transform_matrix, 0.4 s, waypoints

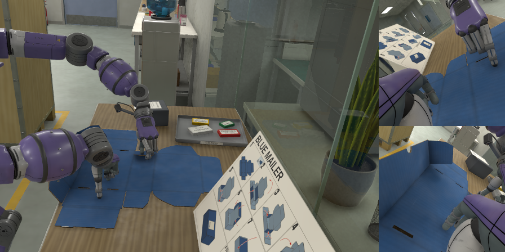R 530 -112 17, 1 1 -100, 9 100 1, 51, tips 15 1 124, 14 89 126, 6 44 73, -10 40 65. L 639 38 28, 7 -19 -98, -34 92 -21, 31, tips 16 -15 107, 16 -78 108, 6 -44 74, -10 -40 66. Base. Camera 715 -982 636, 6 90 -42, 100 -3 8
right matrix: -0.996 0.086 0.012 0.530 0.086 0.996 0.011 -0.112 -0.011 0.012 -1.000 0.017; gripper: 0.051; thumb: 0.015 0.001 0.124; index: 0.014 0.089 0.126; middle: 0.006 0.044 0.073; ring: -0.010 0.040 0.065
left matrix: -0.939 -0.335 0.070 0.639 -0.343 0.919 -0.194 0.038 0.001 -0.206 -0.978 0.028; gripper: 0.031; thumb: 0.016 -0.015 0.107; index: 0.016 -0.078 0.108; middle: 0.006 -0.044 0.074; ring: -0.010 -0.040 0.066
base: 0.000 0.000 0.000

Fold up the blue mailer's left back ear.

right matrix: -0.997 0.075 0.005 0.528 0.075 0.997 -0.010 -0.112 -0.006 -0.009 -1.000 0.005; gripper: 0.053; thumb: 0.015 0.001 0.125; index: 0.015 0.094 0.126; ring: -0.010 0.040 0.064
left matrix: -0.939 -0.337 0.073 0.641 -0.345 0.918 -0.194 0.046 -0.001 -0.207 -0.978 0.036; gripper: 0.030; thumb: 0.015 -0.016 0.107
